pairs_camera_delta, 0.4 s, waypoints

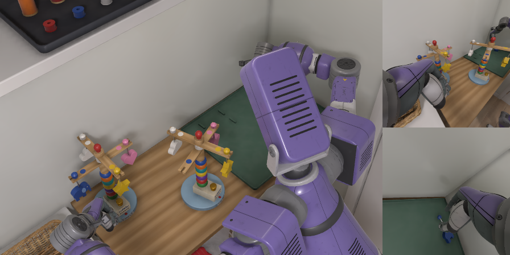R 282 -203 1832, 18 68 71, 5 -73 69, 20, tips 15 22 124, 15 71 126, 7 43 74, -10 40 66. L -203 255 1262, 52 45 73, 35 66 -66, 0, tips 21 -44 81, 18 -47 124, 6 -44 74, -10 -40 66. Base. Camera 1344, -6 -69 -72

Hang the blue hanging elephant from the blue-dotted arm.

R: position x=+48 y=-17 z=+61 rotation rx=+3.8 ry=+13.7 rz=+24.0 grip=+1 thumb thumb_x=+0 thumb_y=+0 thumb_z=+0 index index_x=+0 index_y=+0 index_z=+0 middle middle_x=+0 middle_y=+0 middle_z=-1 ring ring_x=+0 ring_y=+0 ring_z=+0 | L: position x=+0 y=+0 z=+0 thumb thumb_x=+0 thumb_y=+0 thumb_z=+0 index index_x=+0 index_y=-1 index_z=+0 middle middle_x=+0 middle_y=+0 middle_z=+0 ring ring_x=+0 ring_y=+0 ring_z=+0 | base forward=+0 left=+0 turn_left=+0.0
